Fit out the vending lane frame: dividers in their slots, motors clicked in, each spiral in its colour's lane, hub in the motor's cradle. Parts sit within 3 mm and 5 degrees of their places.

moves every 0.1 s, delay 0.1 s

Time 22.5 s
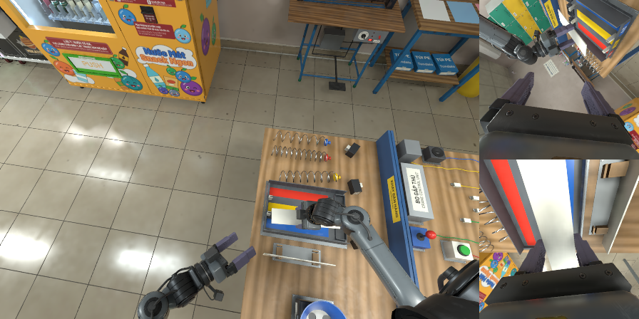C564 R559721300483597516496516401057e601640219 L506687273580518558448570549094e446645165

R488459493523478511500e532469468 L518505495
R488463493524479510500e524470469 L520506497500500500460
R490470495523481508500e515474472 L521505501500500500460
R493477496521485506500e509480478 L521505504
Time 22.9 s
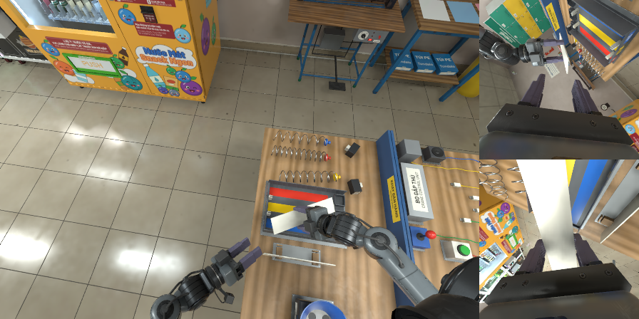C564 R554704297460583538523549416057e615627206 L514689272580518558449570550047e450646164

R494484498517489505500 L519504507
R497491499513492503500 L517504508
R499496500508495501500 L510502506
hold
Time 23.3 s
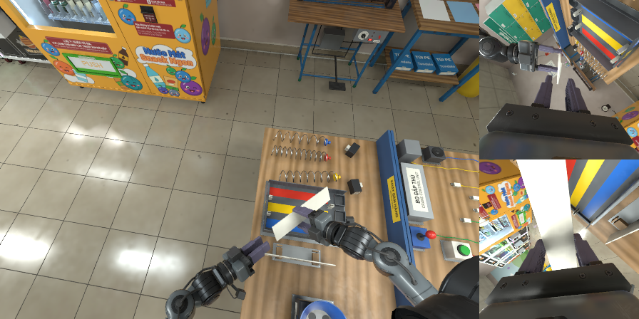C564 R552698296449571549532569434057e618620199 L522690275580518558449570550028e455647167

hold
hold
R500500500 L508502505
L516504511500499500500
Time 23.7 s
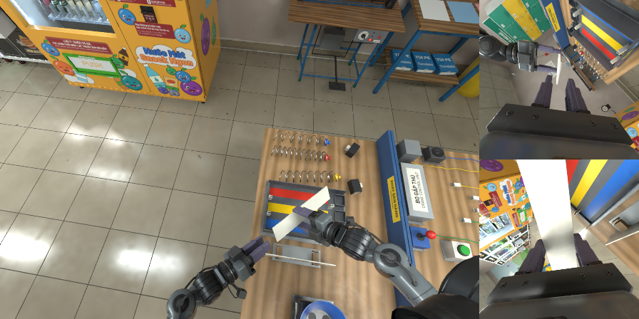C564 R552698296449570549532569435057e618620198 L523691275580518558448570549028e455647167

L521504515
L520504514
L517504513
L514503511
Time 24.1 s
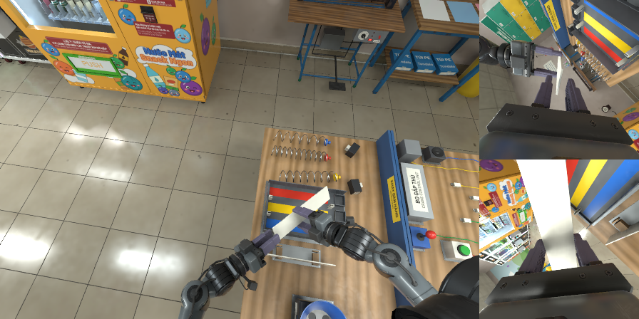C564 R552698296449570549532569435057e618620198 L531692281579518558448570549028e461648173

L508502507
hold
hold
L500500499500500500472
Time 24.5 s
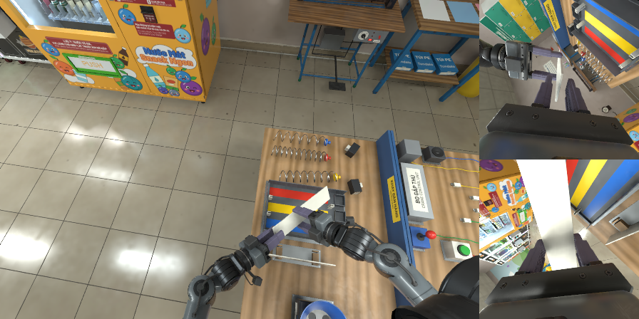C564 R552698296449570549532569435057e618620198 L534693283579518558448570549028e463648177

hold
hold
hold
hold
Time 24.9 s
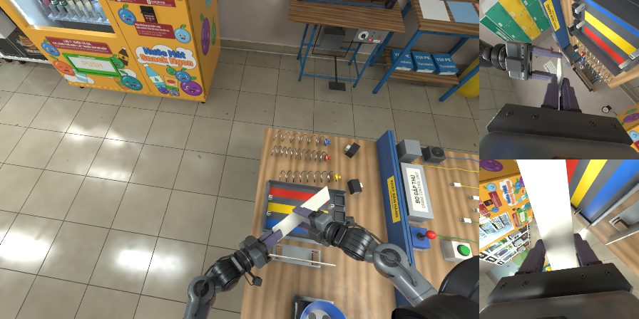C564 R552698296449570549532569435057e618620198 L534693283579518558448570549010e463648177

R500500500
hold
hold
R500500500500500500512
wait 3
